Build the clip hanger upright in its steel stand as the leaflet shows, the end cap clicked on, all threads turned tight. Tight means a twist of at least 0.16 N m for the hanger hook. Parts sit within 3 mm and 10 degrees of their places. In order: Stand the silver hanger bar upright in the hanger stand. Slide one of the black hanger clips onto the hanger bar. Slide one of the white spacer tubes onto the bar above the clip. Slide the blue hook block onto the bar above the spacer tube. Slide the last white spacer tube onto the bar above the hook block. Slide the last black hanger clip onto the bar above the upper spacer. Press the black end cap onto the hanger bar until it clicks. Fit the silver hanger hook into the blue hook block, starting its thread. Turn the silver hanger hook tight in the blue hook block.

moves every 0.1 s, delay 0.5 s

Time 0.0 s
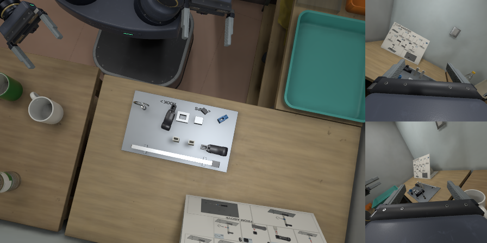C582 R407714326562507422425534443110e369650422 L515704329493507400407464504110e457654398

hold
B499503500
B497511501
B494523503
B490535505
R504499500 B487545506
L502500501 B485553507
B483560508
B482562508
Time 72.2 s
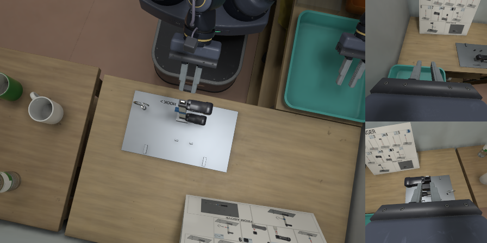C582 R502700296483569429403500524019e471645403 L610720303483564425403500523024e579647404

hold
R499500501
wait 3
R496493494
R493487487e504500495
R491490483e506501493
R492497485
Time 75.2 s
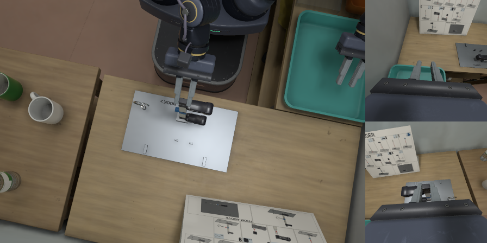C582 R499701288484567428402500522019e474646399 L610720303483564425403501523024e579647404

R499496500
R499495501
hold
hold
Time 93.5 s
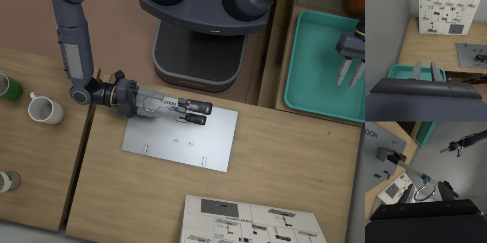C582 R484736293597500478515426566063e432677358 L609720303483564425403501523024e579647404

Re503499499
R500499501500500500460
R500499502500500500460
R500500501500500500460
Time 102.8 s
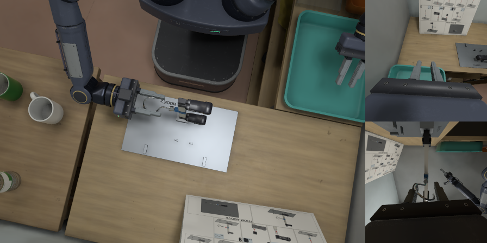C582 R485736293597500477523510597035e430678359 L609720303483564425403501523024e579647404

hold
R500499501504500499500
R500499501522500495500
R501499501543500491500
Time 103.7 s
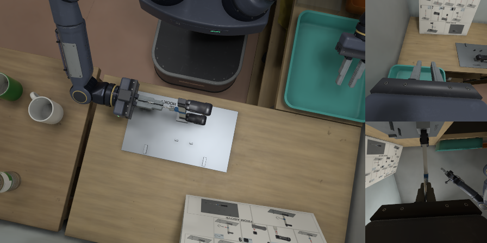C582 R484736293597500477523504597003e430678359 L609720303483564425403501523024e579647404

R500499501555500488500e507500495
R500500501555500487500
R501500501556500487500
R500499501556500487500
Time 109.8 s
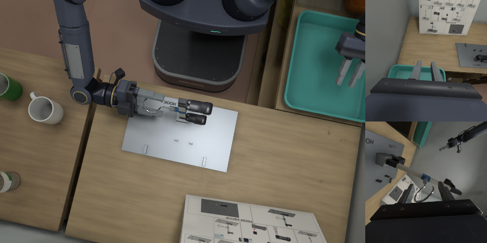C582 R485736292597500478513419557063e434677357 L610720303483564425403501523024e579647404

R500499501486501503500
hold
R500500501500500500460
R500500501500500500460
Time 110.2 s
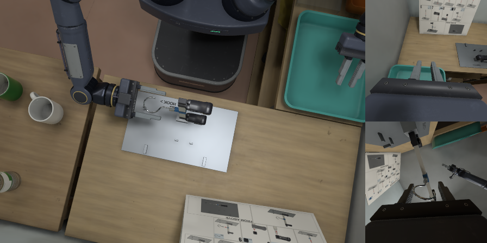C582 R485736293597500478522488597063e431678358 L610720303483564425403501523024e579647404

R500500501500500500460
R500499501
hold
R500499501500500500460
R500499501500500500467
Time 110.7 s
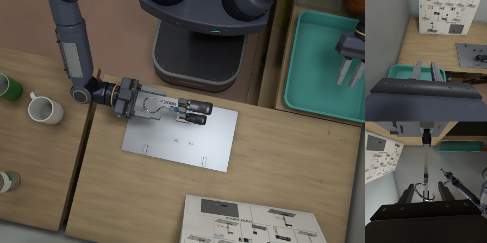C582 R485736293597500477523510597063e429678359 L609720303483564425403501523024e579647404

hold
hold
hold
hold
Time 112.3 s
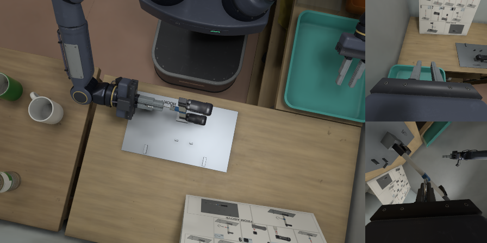C582 R485736292597500477516432572003e432677358 L609720303483564425403501523024e579647404

R501499501555500487500
R501499501557500487500
R500499501555500488500
R500499501556500488500e507500496
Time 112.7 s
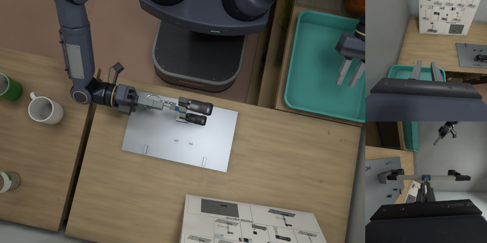C582 R485736292597501477501400499003e435676357 L609720303483564425403501523024e579647404

R500499501556500488500
R500499502557500487500
R500499502555500487500
R500499502556500487500e506500497
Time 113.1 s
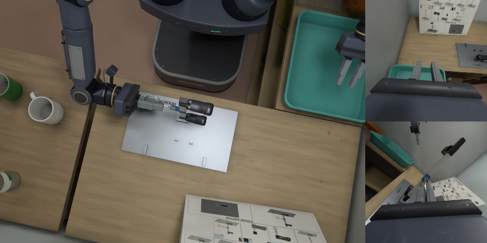C582 R485736292597501478485426434003e437676355 L610720303483564425403501523024e579647404

R500499501556500488500
R500499501556500488500
R500499501555500488500
R500499501557500487500e505500497
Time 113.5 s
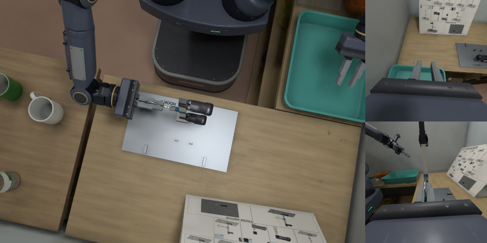C582 R485736293598500478478510403003e439676354 L610720303483564425403501523024e579647404

R501498501555500487500
R501498501556500488500
R500498501556500488500
R500499501553500488500e505500498
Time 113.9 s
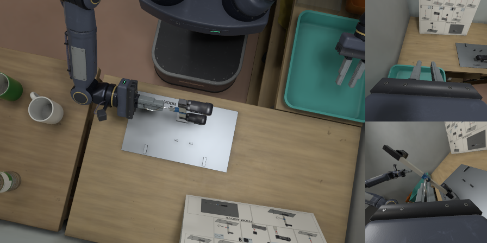C582 R485736293598500478487581442003e441676353 L609720303483564425403501523024e579647404

R500499501533500492500
R500499501512500497500
hold
hold
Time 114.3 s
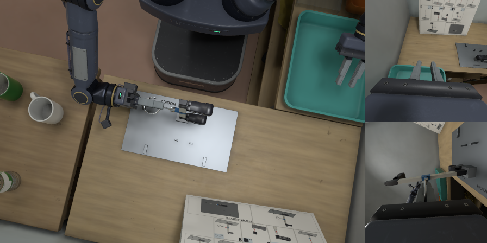C582 R485736293597500478504598519003e443675353 L610720303483564425403501523024e579647404

R500499501500500500540
R500499501500500500540
R500499501500499500540
R500499501500499500540
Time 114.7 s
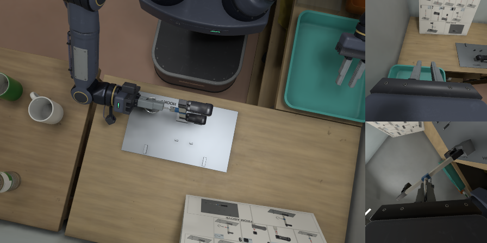C582 R485736293597500477513582555003e444675352 L609720303483564425403501523024e579647404

R500500501500500500540
R500500501500500500529
hold
hold
hold
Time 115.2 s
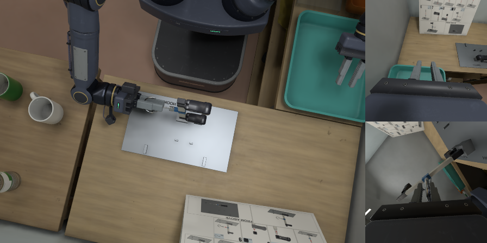C582 R485736293598500478513582555026e444675352 L610720303483564425403501523024e579647404

hold
R500499501496500500500
R500499501479500504500
R500500501461501508500
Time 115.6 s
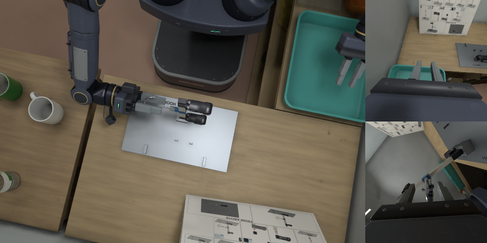C582 R485736293598500478513582555059e444675352 L610720303483564425403501523024e579647404

R500500501452501510500e498500501
R500499502448500511500
R500499501448500512500
R500499501450500511500
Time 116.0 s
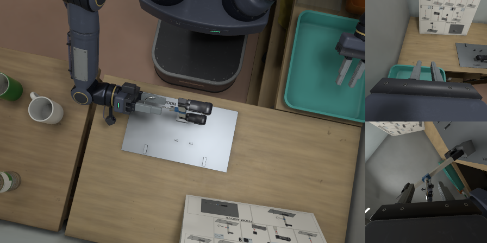C582 R485736293598499478513583554062e444675352 L610720303483564425403501523024e579647404

R500500501449500511500e498501500
R500500501449500511500
R500500501449500511500
R499499501450500511500
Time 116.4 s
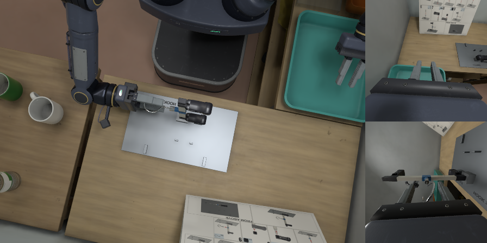C582 R485736293598499478497599485062e443676353 L610720303483564425403501523024e579647404

R500499500449500511500e497501501
R500499500453500510500
R500500501469500506500
R499499501488500502500
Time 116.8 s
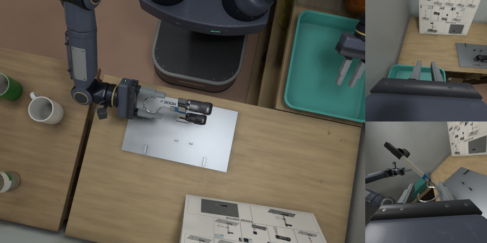C582 R485736293598500478483561423062e441676353 L610720303483564425403501523024e579647404

hold
R501499501500500500460
R501500501500500500460
R500500501500500500460
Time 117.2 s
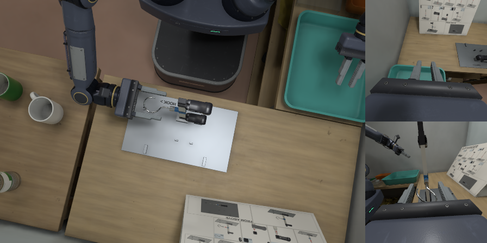C582 R485736292598500478478495403062e439676354 L610720303483564425403501523024e579647404

hold
R500499501500500500460
R500499501500500500460
R500499501500500500490
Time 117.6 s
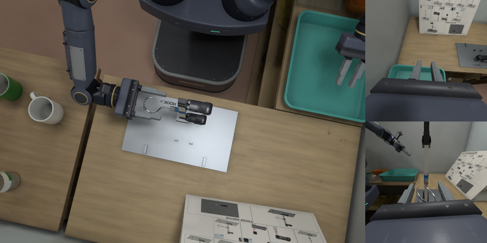C582 R485736292598500478478490403062e439676354 L609720303483564425403501523024e579647404

R500499501500500500493
R500499502500500500495
hold
hold
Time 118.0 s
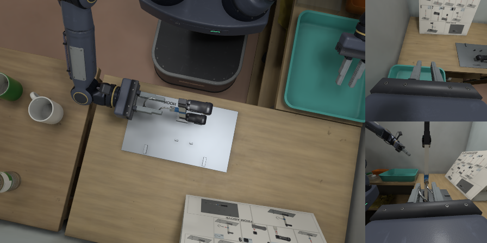C582 R485736292598500478478490403021e439676354 L609720303483564425403501523024e579647404

hold
R500499501501499500500
R500499501507499499500
R500499501513500497500
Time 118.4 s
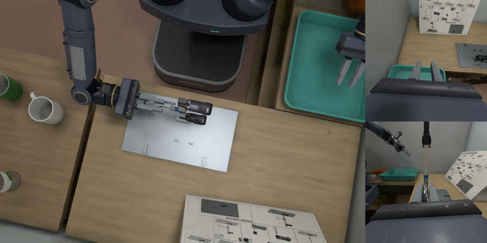C582 R485736293598500478478490403007e439676354 L609720303483564425403501523024e579647404

R500500502514500497500
R501500502510499498500
R501500502506499499500
R500500501504500499500
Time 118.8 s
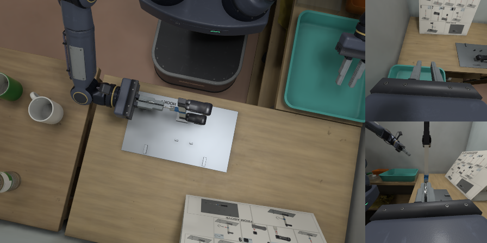C582 R485736292598500478478492403003e439676354 L609720303483564425403501523024e579647404

hold
R500499502502499500500
R501499502503499500500
hold
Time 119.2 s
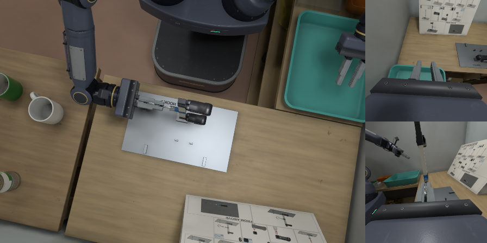C582 R485736292598500478478507403003e439676354 L609720303483564425403501523024e579647404

hold
R500500501496499500500
R500500501492499501540
R500499501494500501540
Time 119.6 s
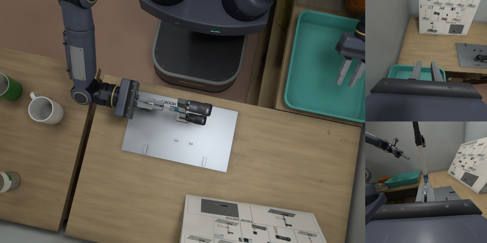C582 R485736292598500478478510403003e439676354 L609720303483564425403501523024e579647404

R500499501498500501540
R500499501499500501540
R500499501500500500540
R500499501500500500540
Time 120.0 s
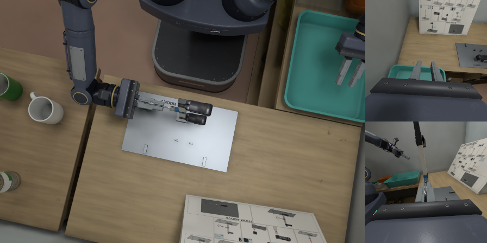C582 R485736292598500478478508403003e439676354 L609720303483564425403501523024e579647404

R500500501500500500540
R500500501500500500540
R500499501500500500528
hold
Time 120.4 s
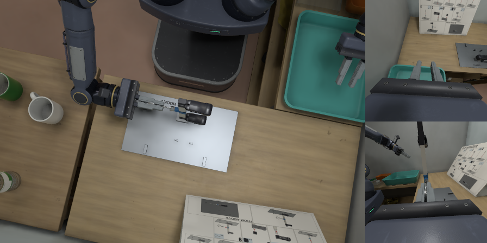C582 R485736292598500478478502402003e439676354 L609720303483564425403501523024e579647404

hold
hold
R498500501
R487500503e498501499
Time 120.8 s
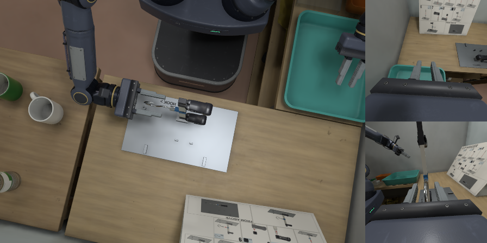C582 R485736292598500478478503402043e439676354 L609720303483564425403501523024e579647404

R475499506e494502501
R465498509
R460495512
R463485519
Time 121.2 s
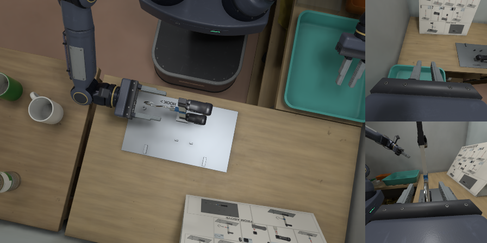C582 R485736292598500478478502402065e439676354 L609720303483564425403501523024e579647404

R471475524
R481473523
R489479518
R494487510
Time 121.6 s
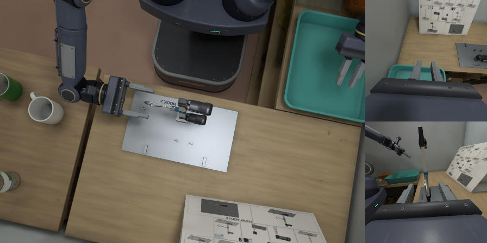C582 R474736295598500478478503402065e436676355 L609720303483564425403500523024e579647404

hold
hold
hold
hold
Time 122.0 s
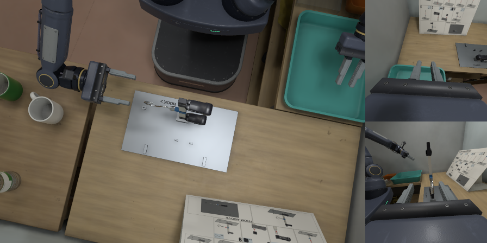C582 R463727304598500478478502403065e432671364 L609720303483564425403501523024e579647404

hold
hold
R501500501
hold
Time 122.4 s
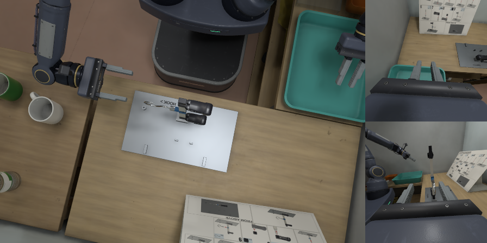C582 R462725305598500478478503402065e432669366 L609720302483564425403501523024e579647404

hold
hold
hold
hold
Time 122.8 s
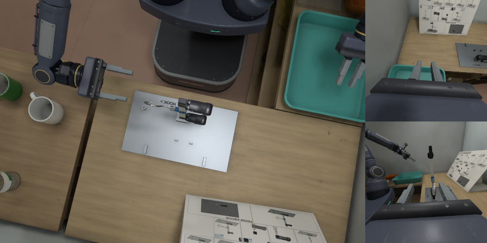C582 R462725305598500478478503402065e432669366 L609720303483564425403501523024e579647404

hold
hold
hold
hold
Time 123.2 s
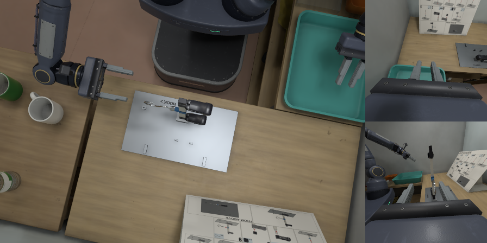C582 R462725305598500478478503402065e432670366 L609720303483564425403501523024e579647404

done
